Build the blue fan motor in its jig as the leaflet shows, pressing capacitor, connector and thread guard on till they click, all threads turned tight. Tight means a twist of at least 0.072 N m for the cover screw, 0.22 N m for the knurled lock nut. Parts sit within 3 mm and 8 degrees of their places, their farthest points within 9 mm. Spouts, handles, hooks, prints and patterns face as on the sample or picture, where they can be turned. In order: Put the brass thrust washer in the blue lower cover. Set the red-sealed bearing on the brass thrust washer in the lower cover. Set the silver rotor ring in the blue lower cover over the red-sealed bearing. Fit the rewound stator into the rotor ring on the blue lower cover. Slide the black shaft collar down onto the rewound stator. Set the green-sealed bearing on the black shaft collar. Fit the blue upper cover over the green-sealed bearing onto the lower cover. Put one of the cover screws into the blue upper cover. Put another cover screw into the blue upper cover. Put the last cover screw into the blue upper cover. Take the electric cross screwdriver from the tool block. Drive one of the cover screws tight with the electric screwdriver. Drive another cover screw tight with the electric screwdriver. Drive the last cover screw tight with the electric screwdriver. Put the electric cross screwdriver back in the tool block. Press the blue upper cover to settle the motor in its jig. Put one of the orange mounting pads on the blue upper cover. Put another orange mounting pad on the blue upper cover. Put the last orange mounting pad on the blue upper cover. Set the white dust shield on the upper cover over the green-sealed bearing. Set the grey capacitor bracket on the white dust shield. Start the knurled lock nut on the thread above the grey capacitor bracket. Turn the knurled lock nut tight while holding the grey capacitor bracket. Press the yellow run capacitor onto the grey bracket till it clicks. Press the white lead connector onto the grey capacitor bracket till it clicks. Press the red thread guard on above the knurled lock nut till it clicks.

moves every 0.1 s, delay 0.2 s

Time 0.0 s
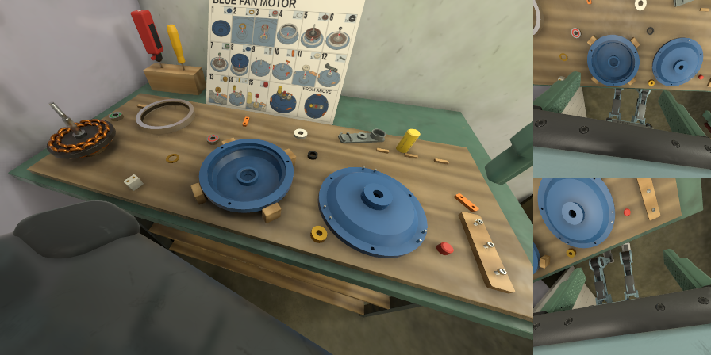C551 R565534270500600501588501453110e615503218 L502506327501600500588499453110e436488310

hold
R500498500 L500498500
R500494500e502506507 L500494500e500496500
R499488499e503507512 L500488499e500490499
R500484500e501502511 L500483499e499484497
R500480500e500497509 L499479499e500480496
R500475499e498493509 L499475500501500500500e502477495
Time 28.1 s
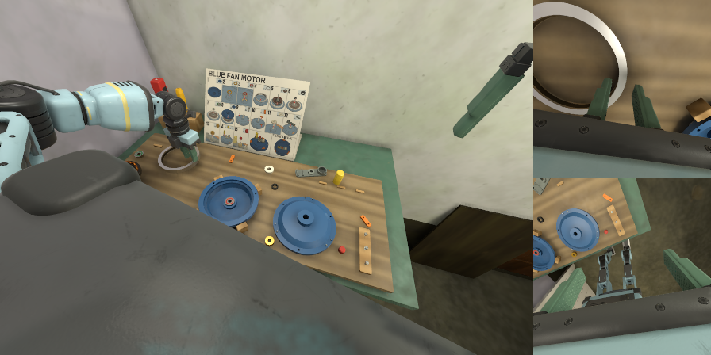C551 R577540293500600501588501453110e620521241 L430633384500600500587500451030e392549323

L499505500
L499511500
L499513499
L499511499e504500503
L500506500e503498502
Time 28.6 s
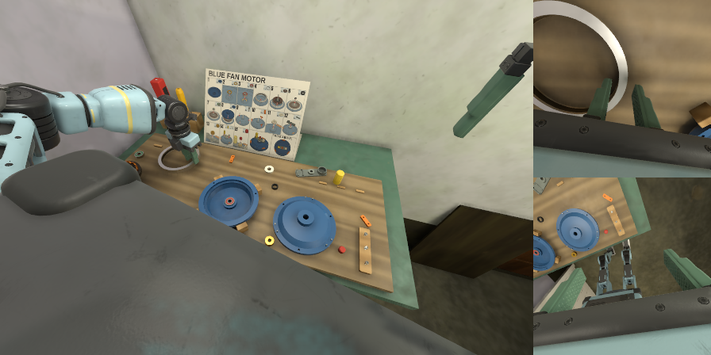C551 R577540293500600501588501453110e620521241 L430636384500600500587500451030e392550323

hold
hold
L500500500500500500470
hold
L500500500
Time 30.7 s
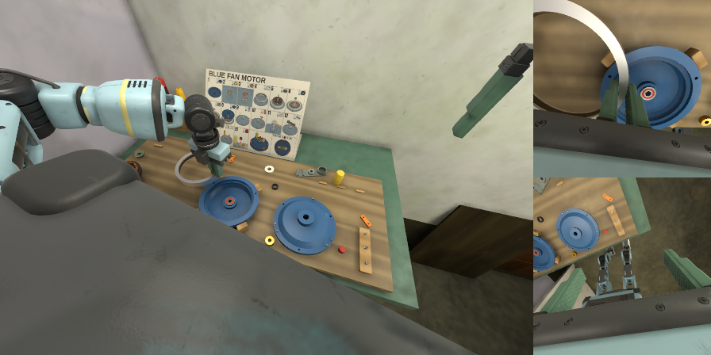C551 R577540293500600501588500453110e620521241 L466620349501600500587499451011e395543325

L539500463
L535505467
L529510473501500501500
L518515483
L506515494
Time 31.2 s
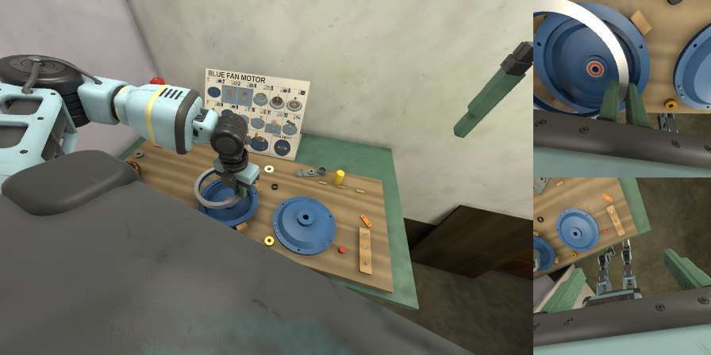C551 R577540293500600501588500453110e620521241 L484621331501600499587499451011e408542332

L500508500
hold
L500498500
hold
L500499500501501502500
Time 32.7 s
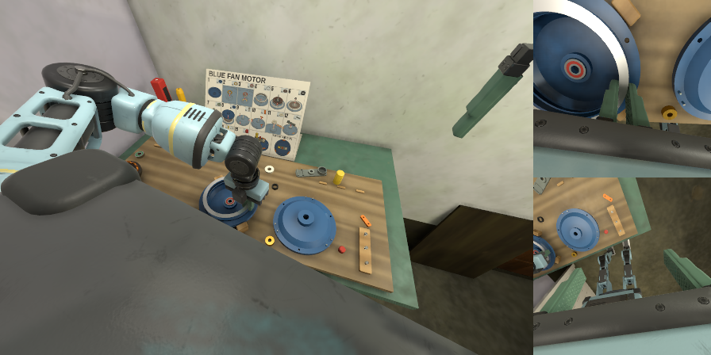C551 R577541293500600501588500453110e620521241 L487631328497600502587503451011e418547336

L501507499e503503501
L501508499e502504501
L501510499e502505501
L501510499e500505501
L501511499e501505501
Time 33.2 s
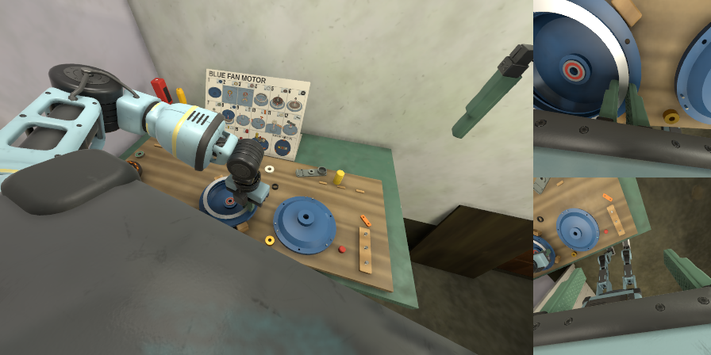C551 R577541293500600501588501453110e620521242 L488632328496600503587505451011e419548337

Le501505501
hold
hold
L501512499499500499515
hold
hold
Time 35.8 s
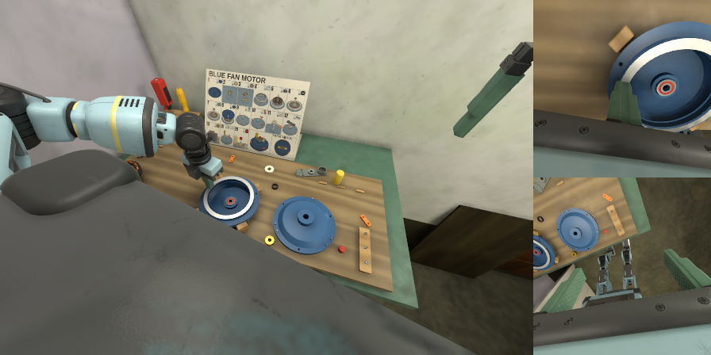C550 R577540293500600501588501453110e620521242 L455629347500600501587501451000e388547321

hold
L500516500499500500500
hold
L501516500499500500500
hold
hold
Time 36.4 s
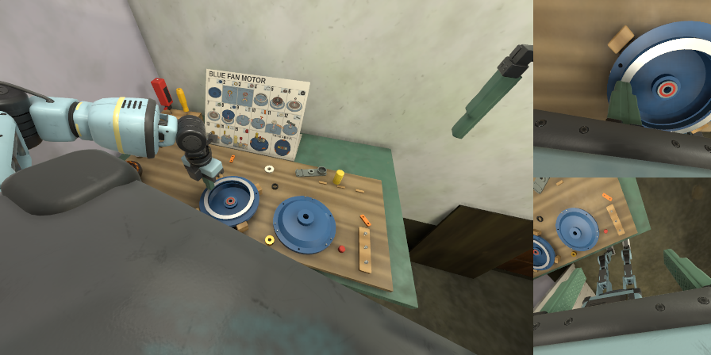C550 R577541293500600501588501453110e620521242 L455630347500600501587500451000e388547321

L501507500
L499497500499500500534
L493482501
L483467503
L469466505
L458472507
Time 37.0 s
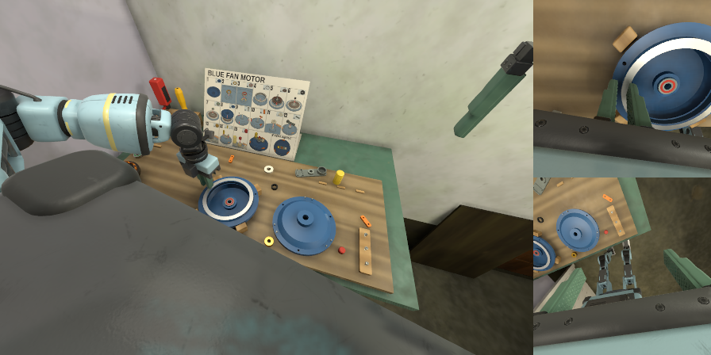C551 R577540293500600501588500453110e620521241 L452624346500600500587500451022e386546317

L452477509
L450480510
L449483510
L449485509
L449487510e489508477
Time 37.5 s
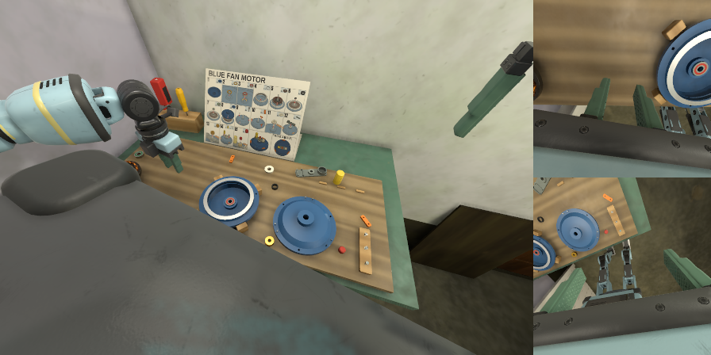C551 R577540293500600501588501453110e620521241 L428610352501600500587500451034e372548301

L448488511e491508480
L448489511e492507484
L447490510e494505487
L446494510e496503491
L448497510e498503495
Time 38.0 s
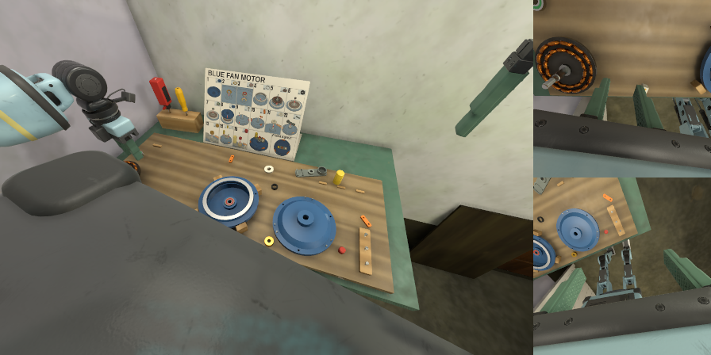C551 R576540292500600501588501453110e620521241 L399602357500600500587500451034e365551288

L452502510
L459508508500500500500
L475513505
L491515502500500501500
L498510501
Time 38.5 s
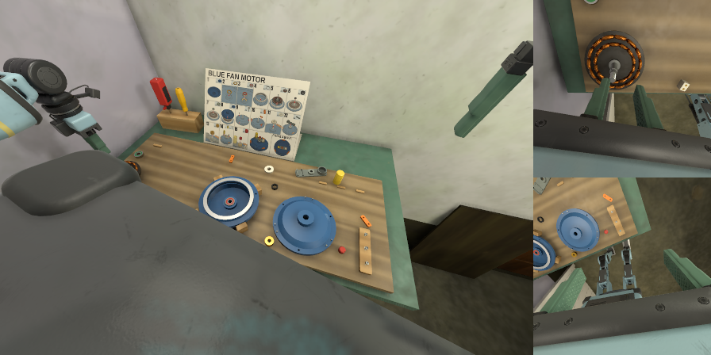C551 R577540293500600501588501453110e620521241 L374603362501600500587499451034e364552285

L500504501
hold
hold
L498501500
L496504501
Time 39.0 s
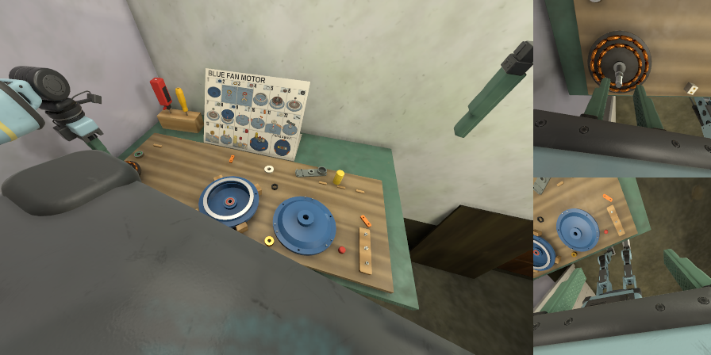C551 R577540293500600501588501453110e620521241 L372607363500600500587500451034e364552286

L497515500
L500527500
L500534500
L500534500
L500528499
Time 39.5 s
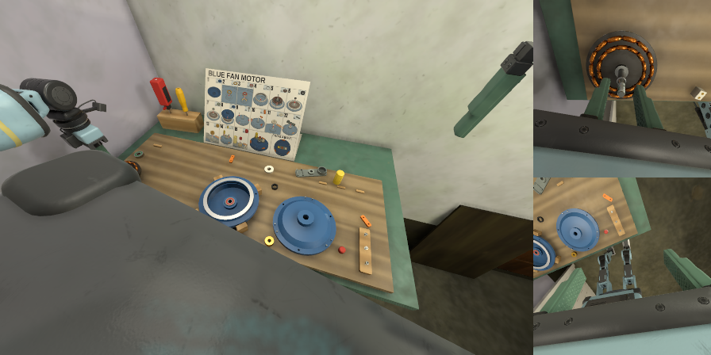C551 R577540293500600501588501453110e620521241 L372617363500600500587500451034e365552287

L500519500e501503503
L500509500
L500502500
hold
L500500500500500500466
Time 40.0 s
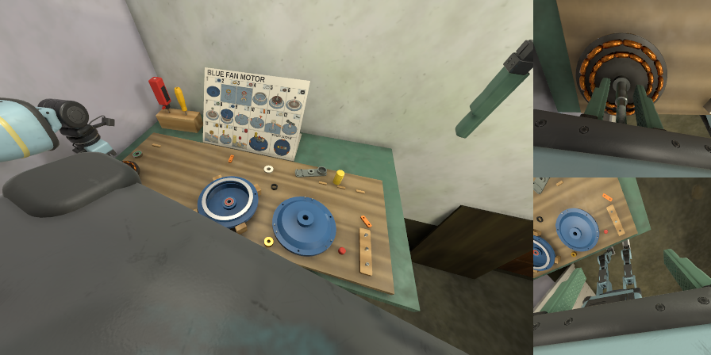C551 R576539292500600501588501453110e620520241 L371625362500600500587500451034e365552287

L500501500
hold
hold
hold
hold
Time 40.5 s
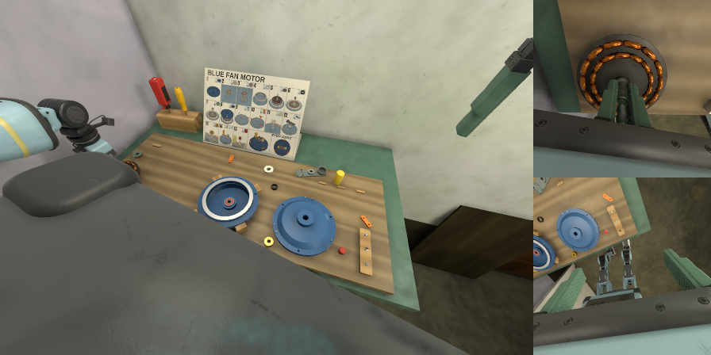C551 R576539292500600501588501453110e620521241 L371625362500600500587500451014e365552287

L500491500
L502481499
L511468498
L522462495
Re499500500 L535463492e498503495
L544472489
L550481489
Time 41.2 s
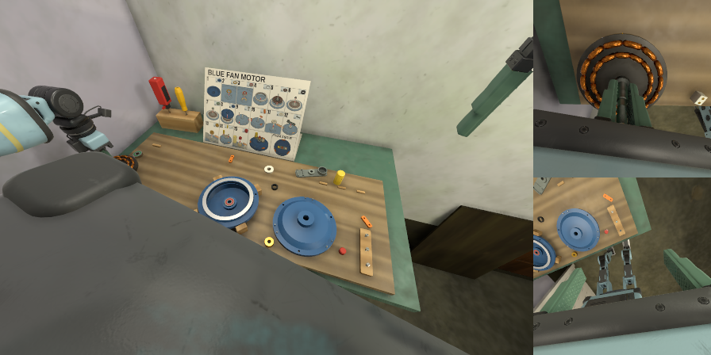C551 R576539292500600501588500453110e620520241 L376615361500600500587500451014e364551284

L550489487
L551489488
L551489487
L552491487
L551493487
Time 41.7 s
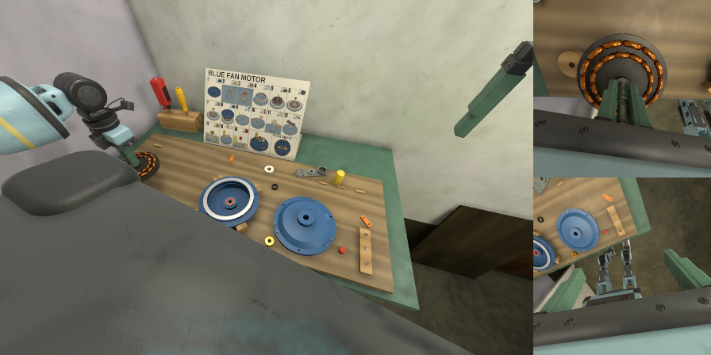C551 R577540293500600501588500453110e620521241 L404607354500600500587500451014e365551288

L552494487
L550495487
L551496487
L551498487e521489533
L551499487e525486534
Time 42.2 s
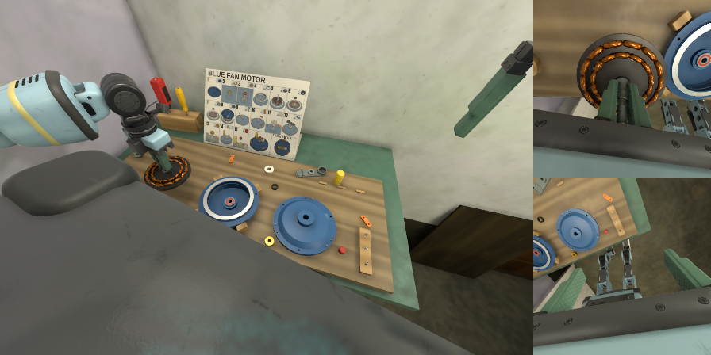C551 R577540293500600501588500453110e620521241 L432606347500600500587500451014e372547301

L550500488
L549504487500500501500
L548507487
L541511489
L532515492
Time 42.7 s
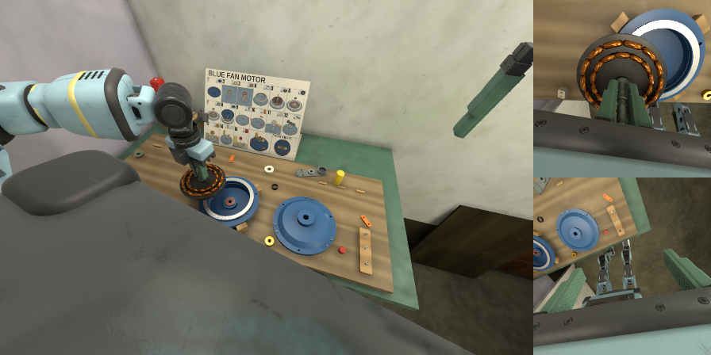C551 R577540293500600501588500453110e620521241 L457609340500600500587500451014e385542316

L518515496
L506512498e508502505
L500505500e502500501
Le500498500
hold
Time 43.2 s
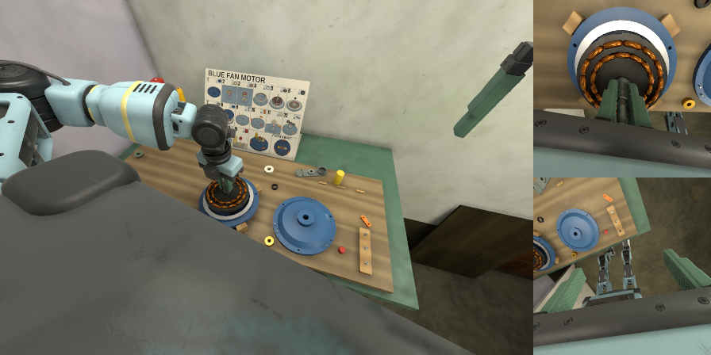C551 R577540293500600501588500453110e620521241 L472619336500600500587500451014e398542327

hold
hold
hold
L500498500500500499500
L500500501
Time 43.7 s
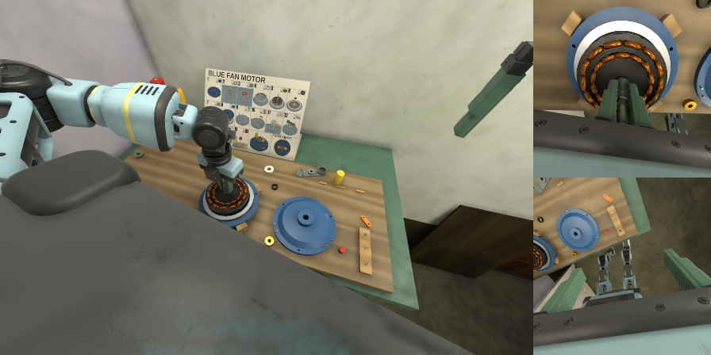C551 R577540293500600501588500453110e620521241 L472619336500600500587500451014e398542327

L500502501
L500503500
L500506499
L500507499
L500505499
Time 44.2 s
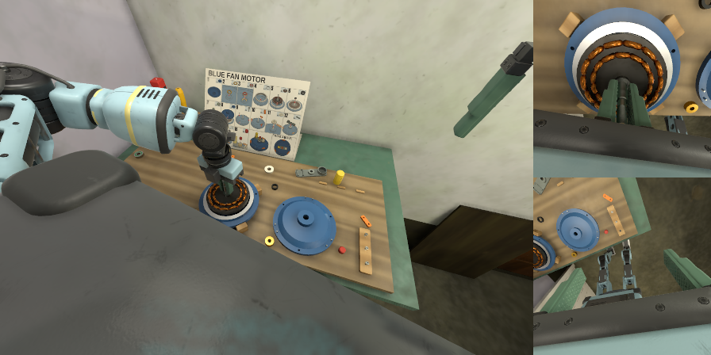C551 R577540293500600501588500453110e620521241 L472621337501600500587499451014e398543327

L500502500
hold
L499501500
hold
hold
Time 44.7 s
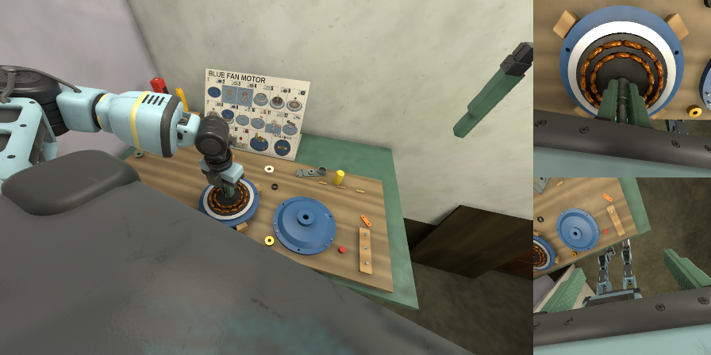C551 R577540293500600501588501453110e620522242 L472625337501600500587499451014e399544327

L500503500
L500506500
L499508500
L499511500
L499512500
L499511500
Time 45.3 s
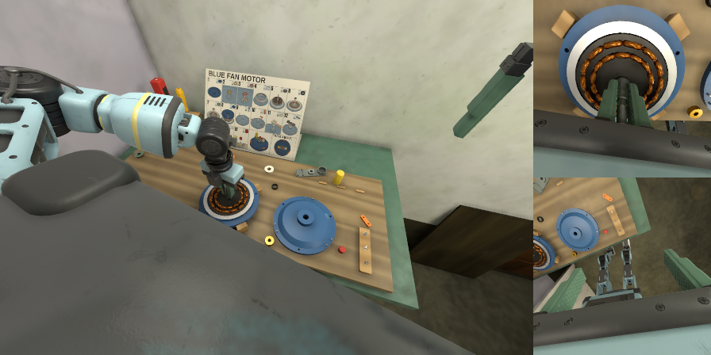C551 R577540293500600501588501453110e620522242 L472626337501600500587499451014e399545328

L499512500
hold
hold
L499505500
L499503500500500500512
L499502500
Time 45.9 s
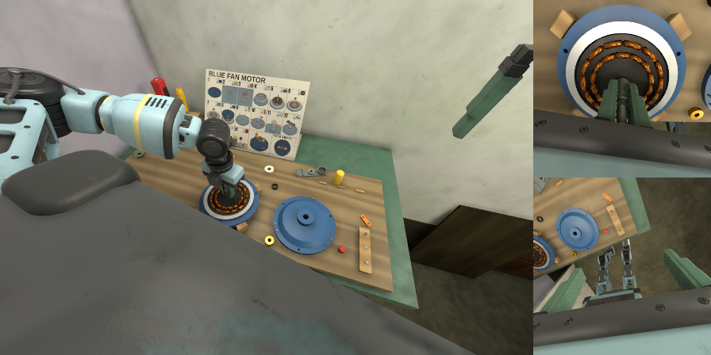C550 R577541293500600501588501453110e620522242 L472626338501600500587499451014e399545328

hold
hold
L500497499e501495500
L500488500
L501476500
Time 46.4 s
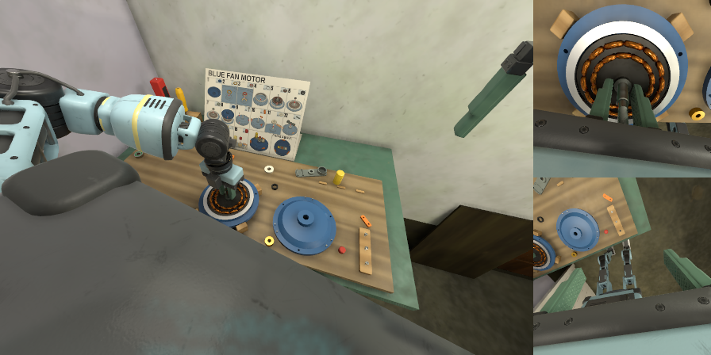C551 R577540293500600501588501453110e620521242 L471627337501600500587499451026e399545328

L500464500
L501457501
L509458505
L519465511e517482508
L530479518
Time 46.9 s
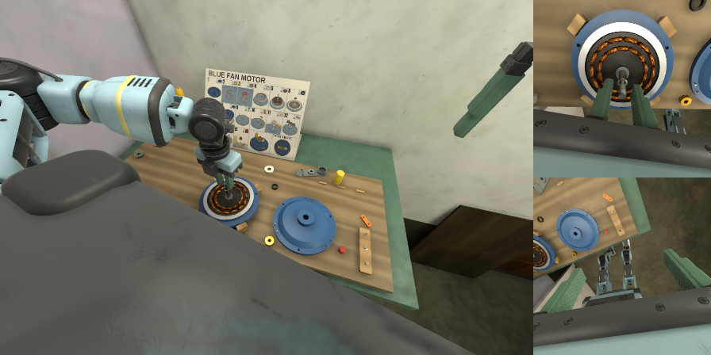C551 R577540293500600501588500453110e620521242 L472609338501600500587499451026e397539326

L535492521500500501500
L530503518
L520506513
L509505506
hold
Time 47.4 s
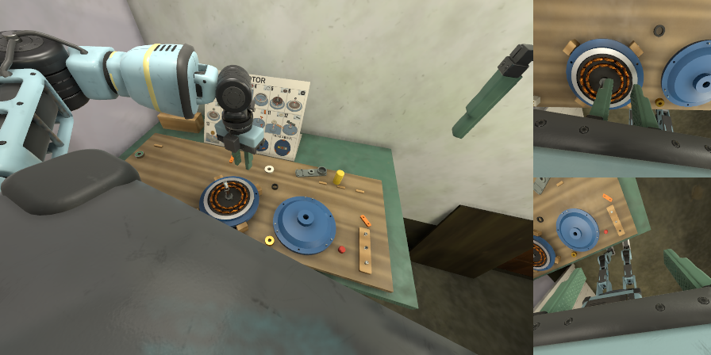C551 R577541293500600501588500453110e620522242 L487603347500600500587500451026e413535334

hold
hold
hold
B500503503
B500508508
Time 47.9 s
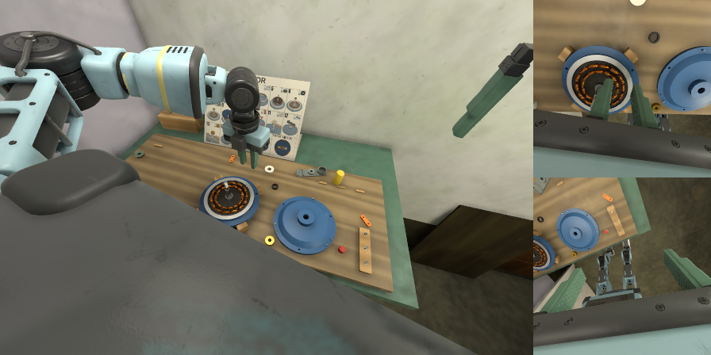C551 R577541293500600501588501453110e620522242 L489604348500600500587500451026e414535334

B499514513
L498501501 B498519518
B498524522
B498528526
B498531528
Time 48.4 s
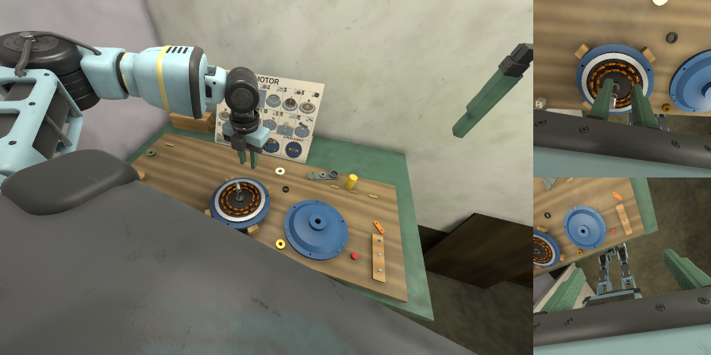C551 R577541293500600501588501453110e620522242 L489604348500600500587500451026e414535334

B497533531
B497534532
B497535532
B497534532
B497533531
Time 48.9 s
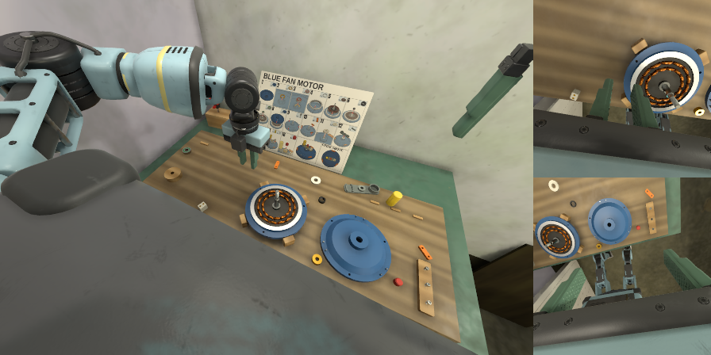C551 R577541293500600501588500453110e620522242 L489604348500600500587500451026e414535334

B498530529
B498527526
B498523522
B499519517
B499514513
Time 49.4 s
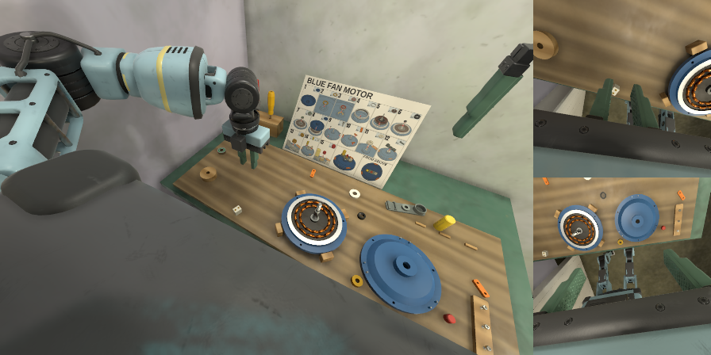C551 R577541293500600501588500453110e622522240 L489604347500600500587500451026e416535334

B500508507
hold
hold
hold
hold
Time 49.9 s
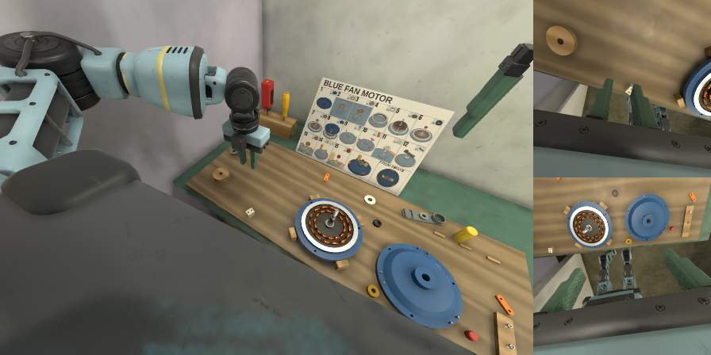C551 R577541293500600501588500453110e620522242 L489604347500600500587500451026e414535334

hold
hold
hold
hold
R502508505500501500460e501499498 L497495508500500500523
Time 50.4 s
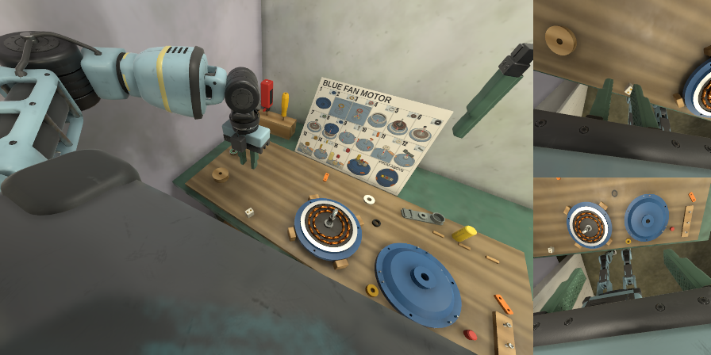C551 R577541293500600501588501453110e620522242 L489604348500600500587500451026e414535334

R504517510500501500460e502498496 L493492517
R507530514500502500460e503496493 L489498529
R508540516500503500460e503498494 L486507538
R509546517500503500465e504509499 L484514543
R508547517500502500500e504518504 L484518543
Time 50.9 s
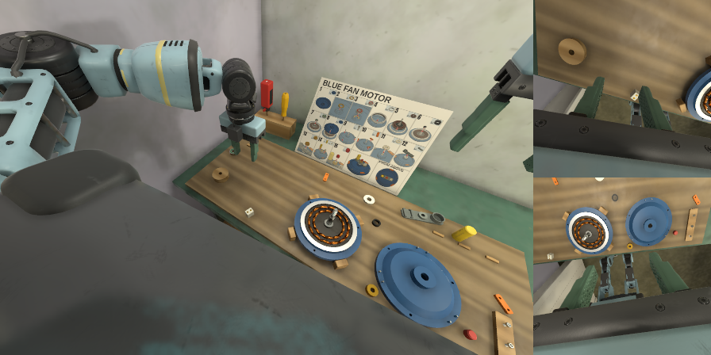C551 R579551298500600500587500451066e621521240 L486602357500600500587500451049e413535334

R507547516500502500500e503521506 L484521541
R507547515501503500500e502522506 L484522541
R507548515501503500500e501523506 L485524540
R507548515500503500500e500523507 L486525539
R507549514500503500500e499523508 L486528538
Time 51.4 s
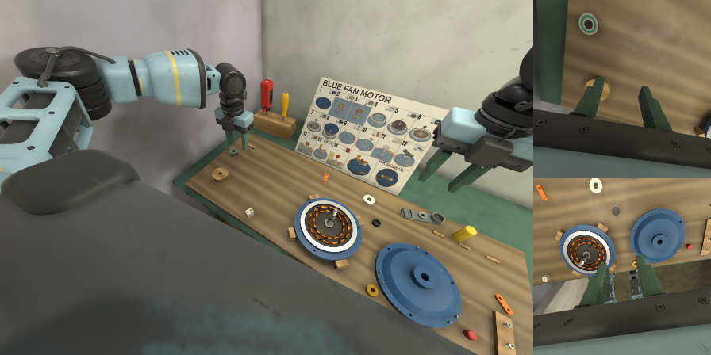C551 R584580308500600500584500446038e623532243 L476615383500600500587500451049e417542336

R506549513500503500500e498528508 L487530536
R505547513501503500500e497528508 L490528529
R506549513501503500500 L493528521
R506550511500502500500 L496525511
R505547510500502500500 L499516505
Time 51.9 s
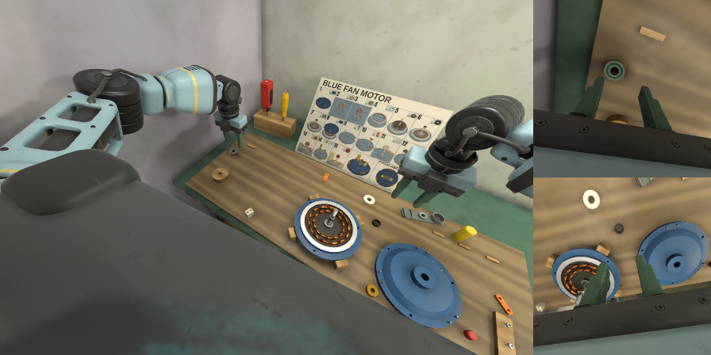C551 R587604314500600500581500442038e622543246 L470629399500600500587500451049e426550338

R503543507500503500500 L500509501
R502538504
R501527503501501499500
R500518501
R500509500
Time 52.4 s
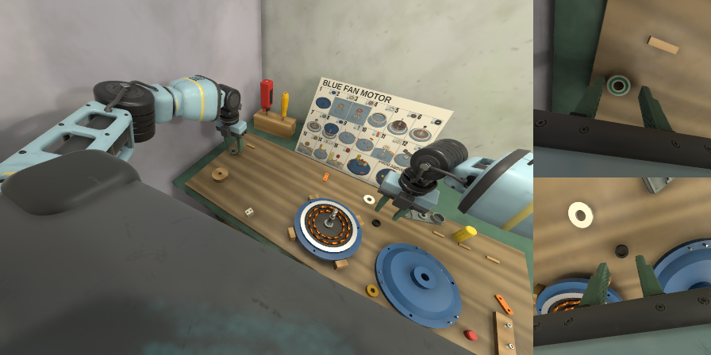C551 R589628318500600500579500438038e618558250 L469635401500600500587500451049e431556338

hold
R500500500
hold
R500502500
R499512500
R498522499
R498522498
